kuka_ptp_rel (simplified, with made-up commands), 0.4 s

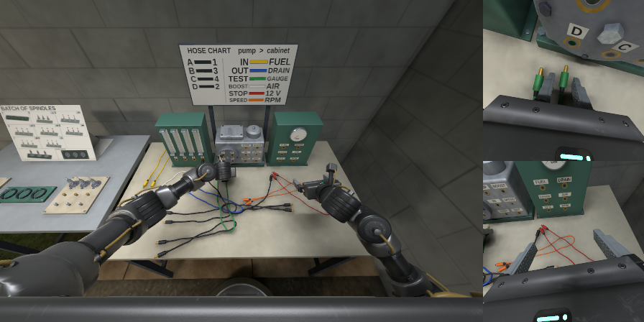R joints 4 32 -17 134 -21 -77 47, 504 -275 189, 81 -2 -58, 7 -99 14, 110. L joints 44 10 -59 67 -27 -62 85, 666 86 16, 57 3 -82, 6 -100 0, 33. Torso joints 873. Base. Head 0 48. Camera 128 0 717, 67 0 -74, 0 -100 0

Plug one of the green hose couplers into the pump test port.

L: GRIP(0.3)
